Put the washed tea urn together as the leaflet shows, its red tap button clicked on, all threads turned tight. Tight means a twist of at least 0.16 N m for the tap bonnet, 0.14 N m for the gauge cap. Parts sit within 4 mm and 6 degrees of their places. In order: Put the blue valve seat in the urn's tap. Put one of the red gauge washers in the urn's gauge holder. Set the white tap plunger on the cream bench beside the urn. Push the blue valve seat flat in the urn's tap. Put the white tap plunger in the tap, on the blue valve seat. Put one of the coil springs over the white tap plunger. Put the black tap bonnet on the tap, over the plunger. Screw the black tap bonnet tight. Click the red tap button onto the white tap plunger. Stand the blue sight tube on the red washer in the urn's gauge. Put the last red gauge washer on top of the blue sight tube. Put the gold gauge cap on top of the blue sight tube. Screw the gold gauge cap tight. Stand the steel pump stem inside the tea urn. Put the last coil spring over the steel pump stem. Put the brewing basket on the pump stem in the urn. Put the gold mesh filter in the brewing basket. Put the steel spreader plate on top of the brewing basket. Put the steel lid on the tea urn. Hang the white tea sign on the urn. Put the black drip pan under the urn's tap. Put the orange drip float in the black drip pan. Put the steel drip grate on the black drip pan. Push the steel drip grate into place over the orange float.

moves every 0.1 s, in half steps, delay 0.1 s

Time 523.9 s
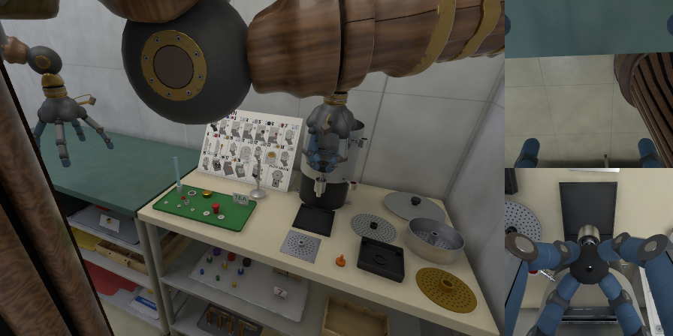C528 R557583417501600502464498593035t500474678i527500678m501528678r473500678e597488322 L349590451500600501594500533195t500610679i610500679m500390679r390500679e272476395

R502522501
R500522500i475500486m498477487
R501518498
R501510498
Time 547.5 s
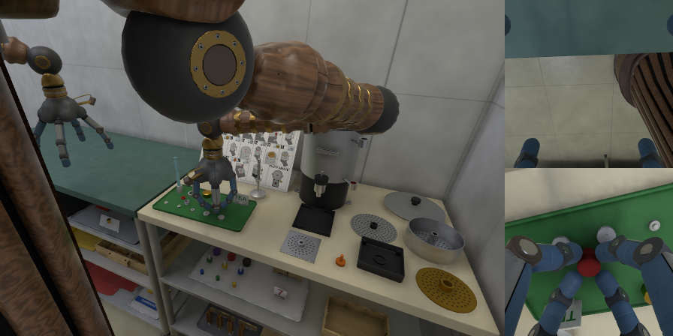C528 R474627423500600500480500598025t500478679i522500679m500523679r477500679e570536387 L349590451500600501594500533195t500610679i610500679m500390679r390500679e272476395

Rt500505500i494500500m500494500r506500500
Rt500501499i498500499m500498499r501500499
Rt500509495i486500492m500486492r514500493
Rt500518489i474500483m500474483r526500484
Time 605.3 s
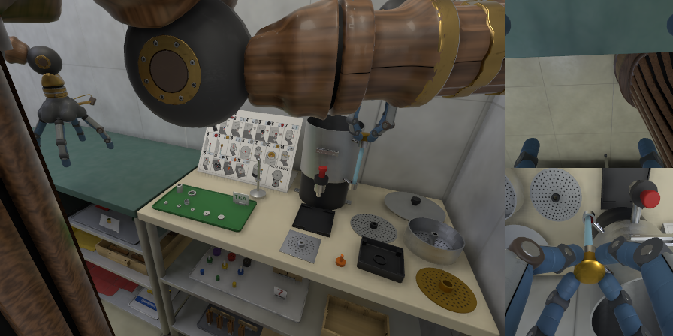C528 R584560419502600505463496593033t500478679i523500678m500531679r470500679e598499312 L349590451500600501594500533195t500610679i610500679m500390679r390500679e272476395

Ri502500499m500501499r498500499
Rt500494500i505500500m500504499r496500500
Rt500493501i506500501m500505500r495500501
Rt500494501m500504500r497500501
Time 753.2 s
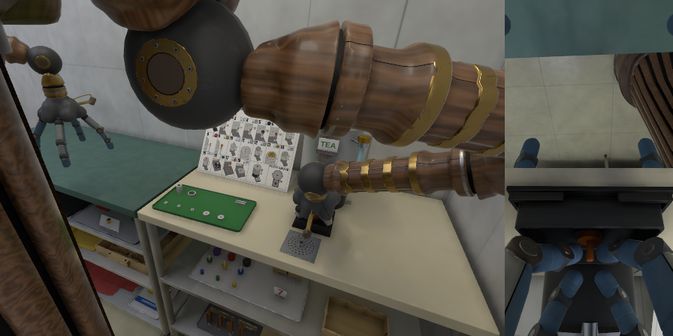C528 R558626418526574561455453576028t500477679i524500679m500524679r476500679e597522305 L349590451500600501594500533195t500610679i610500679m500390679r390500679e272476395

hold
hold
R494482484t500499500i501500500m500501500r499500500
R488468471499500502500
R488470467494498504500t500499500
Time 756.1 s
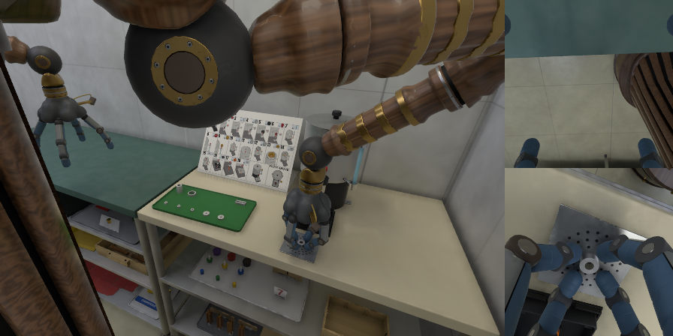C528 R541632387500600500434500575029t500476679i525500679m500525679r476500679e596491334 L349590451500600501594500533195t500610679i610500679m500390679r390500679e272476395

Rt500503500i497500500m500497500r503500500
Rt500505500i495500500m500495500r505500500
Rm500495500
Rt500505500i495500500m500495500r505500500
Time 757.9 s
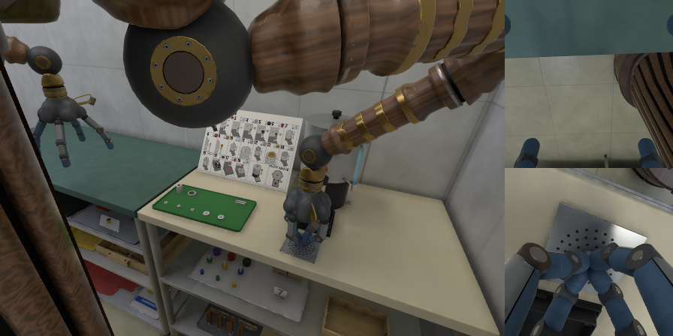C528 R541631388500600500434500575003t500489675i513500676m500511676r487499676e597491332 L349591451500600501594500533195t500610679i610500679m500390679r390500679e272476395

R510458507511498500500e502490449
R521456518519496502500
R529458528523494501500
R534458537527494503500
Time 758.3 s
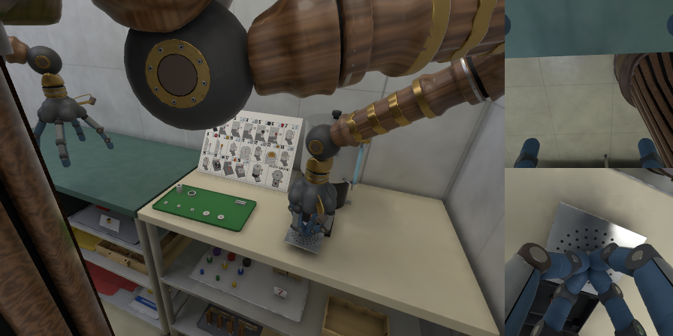C528 R545622392499599512431491572003t500489675i513500676m500511676r487499676e597486320 L349590451500600501594500533195t500610679i610500679m500390679r390500679e272476395

R531470535523494503500
R523486532514496502500
R517500531
R514506528503500499500
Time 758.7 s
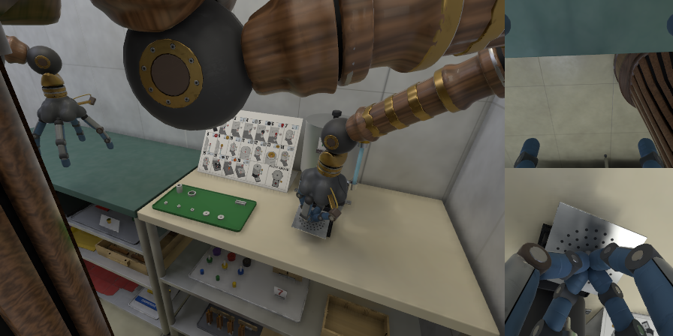C528 R551618400497597523429481568003t500489675i513500676m500511676r487499676e596485315 L349590451500600501594500533195t500610679i610500679m500390679r390500679e272476395

R508504517
hold
hold
R497498497
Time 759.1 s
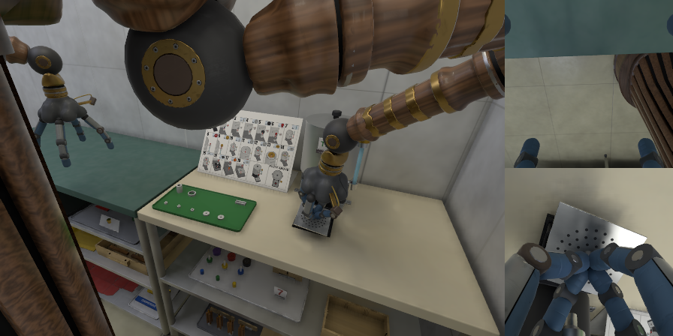C528 R552619403497597524429481568003t500489675i513500676m500511676r487499676e597486316 L349590451500600501594500533195t500610679i610500679m500390679r390500679e272476395

hold
hold
hold
R501506503502498501500
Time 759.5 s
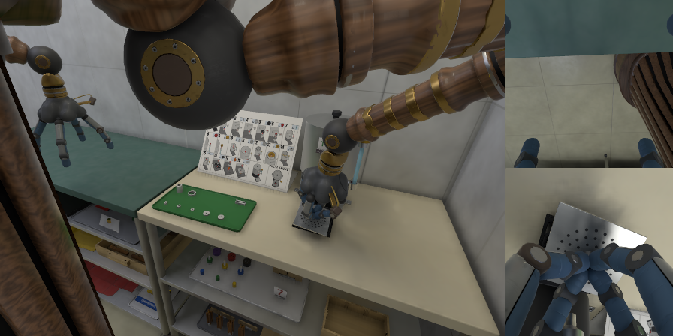C528 R552619403497597524429481568003t500489675i513500676m500511676r487499676e597486316 L349590451500600501594500533195t500610679i610500679m500390679r390500679e272476395

R501512507
R500514504501498503500
R502512501
hold
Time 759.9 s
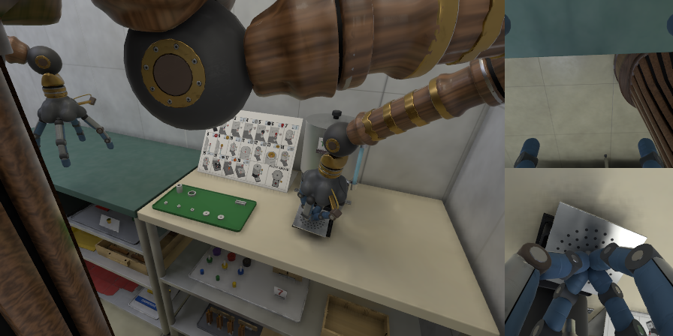C528 R552622404495597524429480567003t500489675i513500676m500511676r487499676e597489317 L349590451500600501594500533195t500610679i610500679m500390679r390500679e272476395

hold
hold
R499500497
Rr532501476
Rt500512491i477500483m500479484r523501483
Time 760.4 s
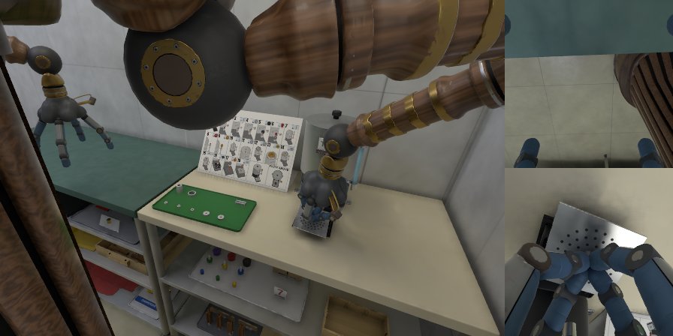C528 R552622404496597524429480567003t500489675i513500676m500511676r487499676e597489317 L349590451500600501594500533195t500610679i610500679m500390679r390500679e272476395

Rt500499499i496500496m500497496r505501496
Rt500489503i509500502m500511502r491501502
Rt500487504i512501503m500513504r488501503
Rm500513505
Rt500496502i506500502m500506503r494500502
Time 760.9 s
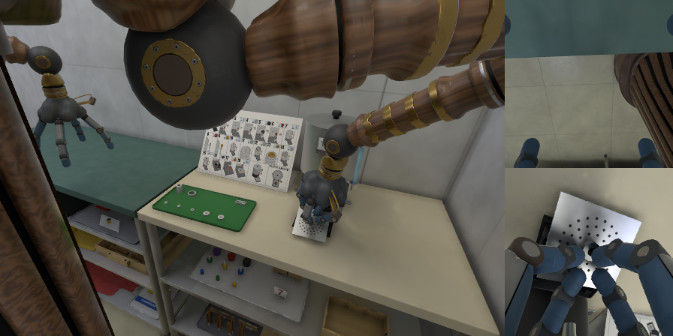C528 R552622404496597524429480567026t500477679i522500678m500522678r478500678e597489317 L349590451500600501594500533195t500610679i610500679m500390679r390500679e272476395

hold
hold
hold
hold
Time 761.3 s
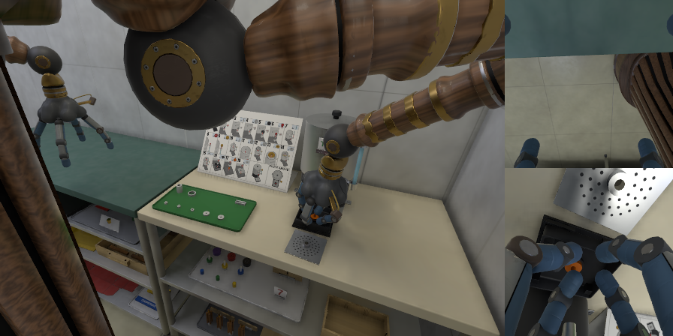C528 R552622404495597524429480567028t500476679i524500679m500524679r476500679e597489317 L349590451500600501594500533195t500610679i610500679m500390679r390500679e272476395

hold
R499486491t500499499i501500500m500501499r499500500
R498476484498502499500e493472501
R492486473490504498500t500499500e497472512
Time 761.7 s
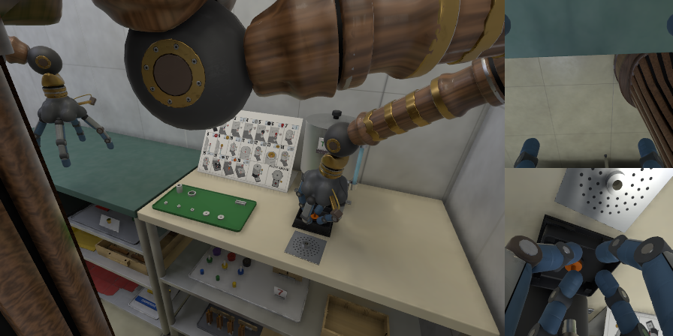C528 R552619402496597524429480568029t500476679i524500679m500524679r476500679e597486316 L349590451500600501594500533195t500610679i610500679m500390679r390500679e272476395

R482502460483504499500e501506507
R475508446477506497500e505524504
R473508436473510497500
R476504444477508497500
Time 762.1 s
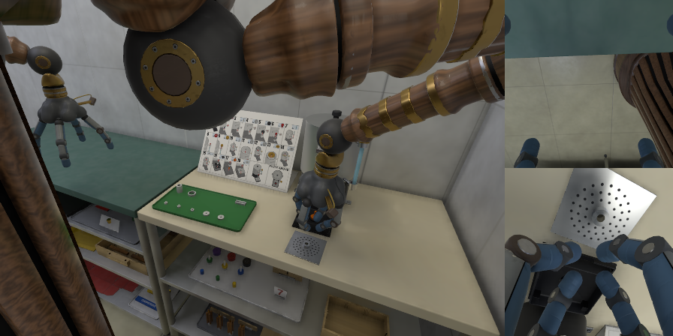C528 R547621391498600508433493574030t500475679i525500679m500525678r475500679e597487318 L349590451500600501594500533195t500610679i610500679m500390679r390500679e272476395

R482504460484506497500
R490502478
R497500492496500500500
hold
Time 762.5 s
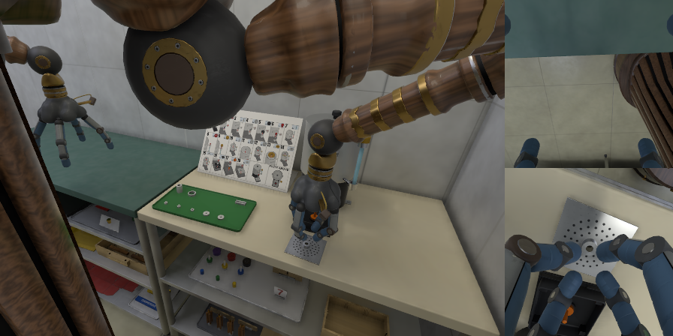C528 R545621385500600500435500576030t500475679i525500679m500525678r475500679e597487320 L349590451500600501594500533195t500610679i610500679m500390679r390500679e272476395

hold
R497524501500502500500
R498546504
R501550503501502498500
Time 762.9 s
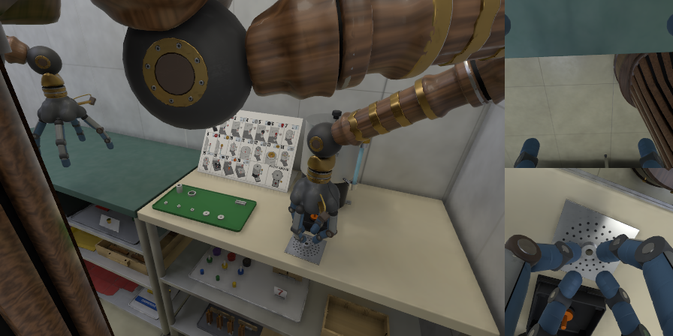C528 R545626386500600500435500576030t500475679i525500679m500525678r475500679e598493322 L349590451500600501594500533195t500610679i610500679m500390679r390500679e272476395

R500542500
R498526499
hold
hold
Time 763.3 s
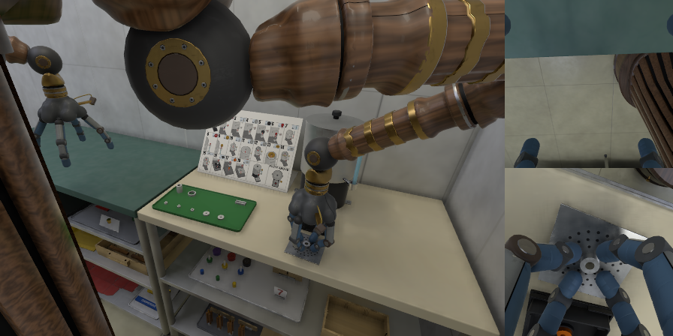C528 R545632386500600500436500577030t500476679i525500679m500525678r475500679e598498323 L349590451500600501594500533195t500610679i610500679m500390679r390500679e272476395

hold
Rt500503500i498500500m500498500r503500500
Rt500505500i495500500m500496500r505500500
hold
Rt500505500i495500500m500496500r505500500
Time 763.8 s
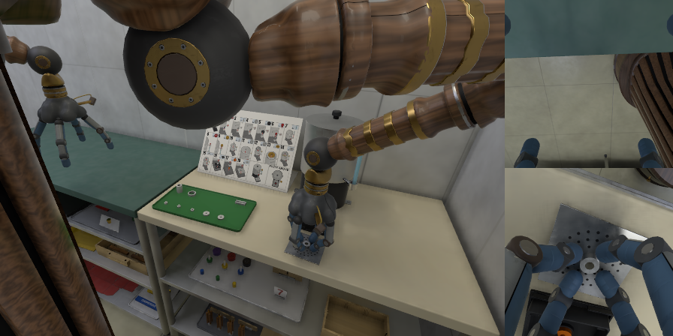C528 R545632386501600500436500576024t500479679i522500679m500523679r478500679e598498323 L349590451500600501594500533195t500610679i610500679m500390679r390500679e272476395

Rt500505500i495500500m500496500r505500500
Rt500505500i495500500m500496500r505500500
Rt500499500i501500500m500495500r505500500
Rt500502499i498500499m500499499r503500499
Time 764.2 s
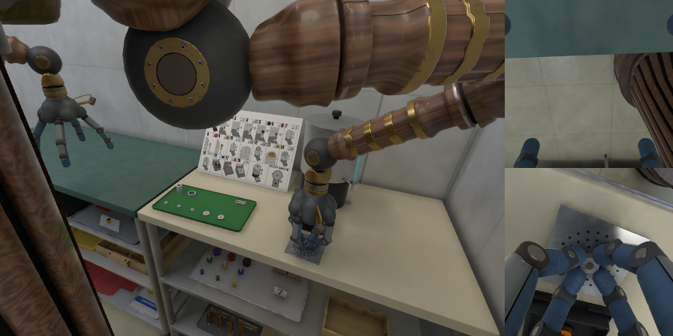C528 R545632386501600500436500576017t500482680i519500680m500519679r482500680e598498323 L349590451500600501594500533195t500610679i610500679m500390679r390500679e272476395

Rt500512493i483500490m500485491r516500490
Rt500523486i468500479m499472481r529500480
Rt500528481i460500471m500463473r537500471
hold
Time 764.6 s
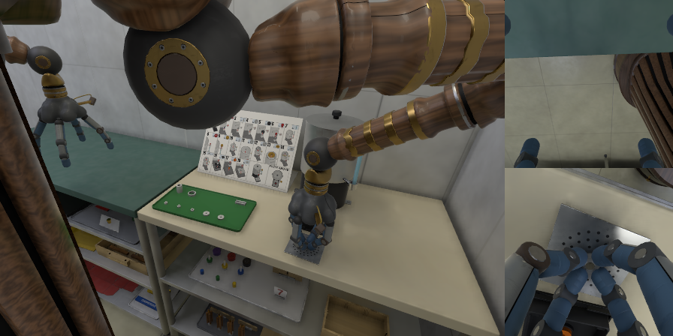C528 R545632386500600500436500576011t500485678i516500678m500515677r485500678e598498323 L349590451500600501594500533195t500610679i610500679m500390679r390500679e272476395

Rt500525484i464500474m500467476r535500474
Rt500520486
Ri467500475r533500475
R502504496e500496504
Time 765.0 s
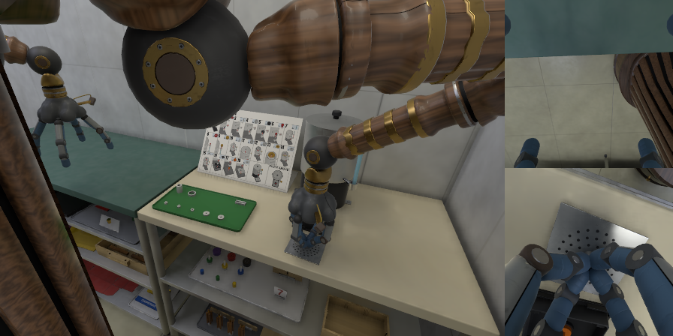C528 R545631386501600500436500576003t500490675i513500676m500513676r488500676e598498323 L349590451500600501594500533195t500610679i610500679m500390679r390500679e272476395

R502490496
R503472499502500501500
R506458511510498502500
R512456523519494502500
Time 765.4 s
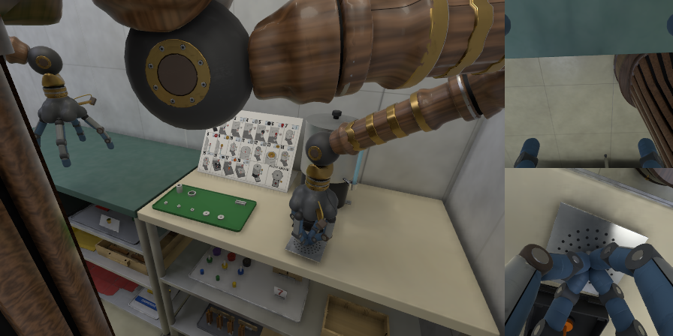C528 R546626388500600503435497576003t500490676i513500677m500512676r488500676e598493321 L349590451500600501594500533195t500610679i610500679m500390679r390500679e272476395

R517456531528490501500
R522458540530490502500
R521470537523492501500
R515486535515494500500
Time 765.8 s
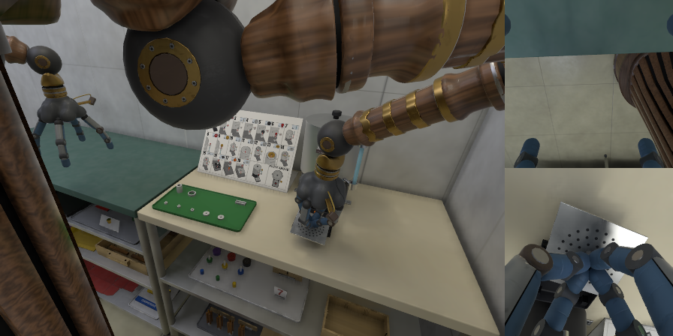C528 R550618396498598522430483569003t500490676i513500677m500512676r488500676e597489309 L349590451500600501594500533195t500610679i610500679m500390679r390500679e272476395

R514500532508498501500e501504507
R513506530e501504522
R506504516
R501500503
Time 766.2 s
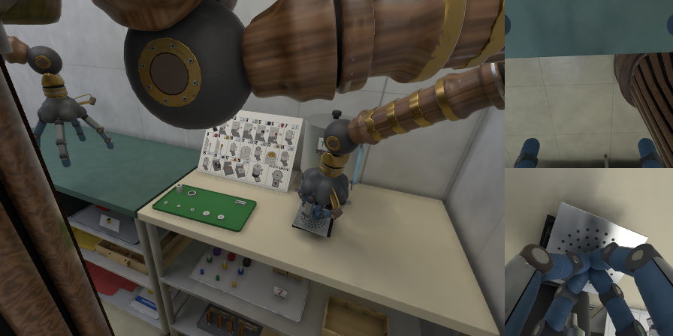C528 R552619403497597525430480568003t500490676i513500677m500512676r488500676e597490312 L349590451500600501594500533195t500610679i610500679m500390679r390500679e272476395

hold
hold
hold
hold
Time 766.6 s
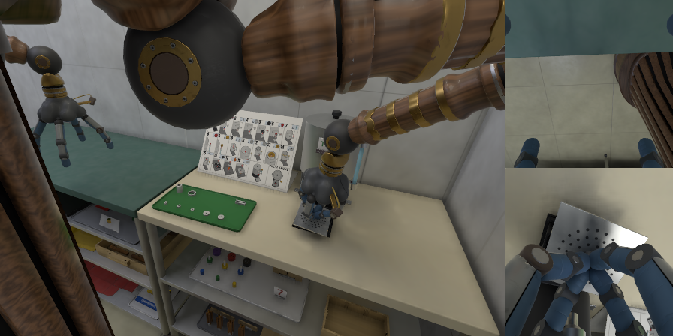C528 R552619403497597525430480568003t500490676i513500677m500512676r488500676e597490312 L349590451500600501594500533195t500610679i610500679m500390679r390500679e272476395

R502504505500498500500
R504510511498498499500
R504512511
R502512505
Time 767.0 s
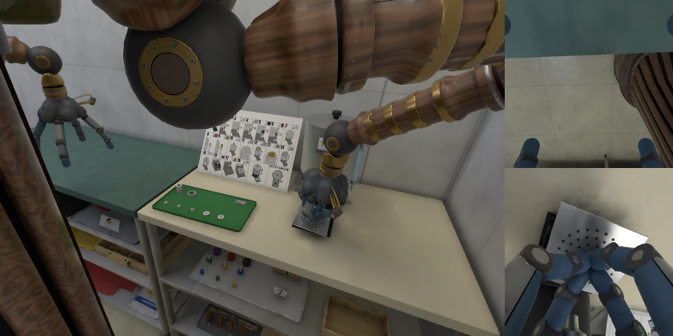C528 R553621405497597524429481568003t500490676i513500677m500512676r488500676e598491315 L349590451500600501594500533195t500610679i610500679m500390679r390500679e272476395

R501506498501500498500
hold
hold
hold
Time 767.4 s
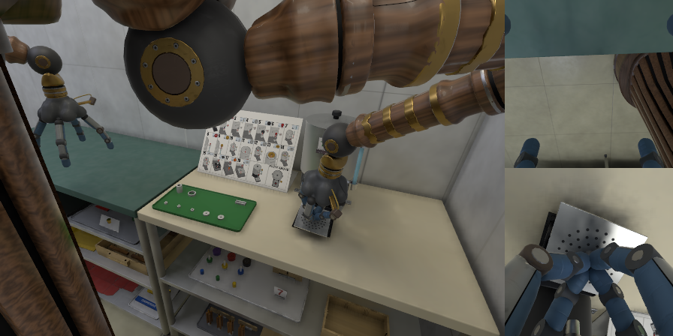C528 R553622405498597525429481568003t500490676i513500677m500512676r488500676e598492315 L349590451500600501594500533195t500610679i610500679m500390679r390500679e272476395

R500502500t500518487i469500477m500472479r530500477
Rt500513492i477500484m500480486r523500484
R499504497t500508495i483500490m500486491r516500490
R499504497t500505497i487500493m500490494r512500493
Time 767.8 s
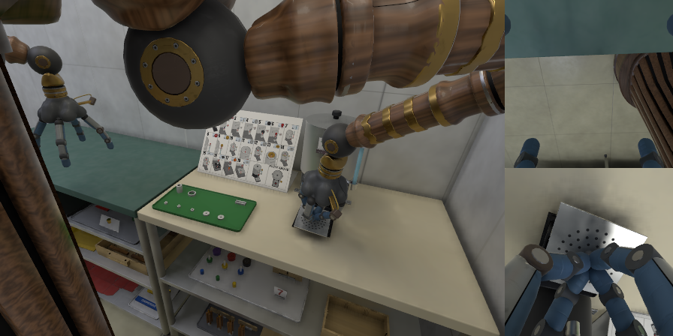C528 R553622405498597524429482568003t500490675i513500677m500513676r488501676e598493315 L349590451500600501594500533195t500610679i610500679m500390679r390500679e272476395

Rt500503498i490500494m500493495r509499494
Rt500502499i492500496m500495497r507499496
Rt500501500i494500497m500496498r506499497
R501500498t500500501i495500497m500497498r504499497
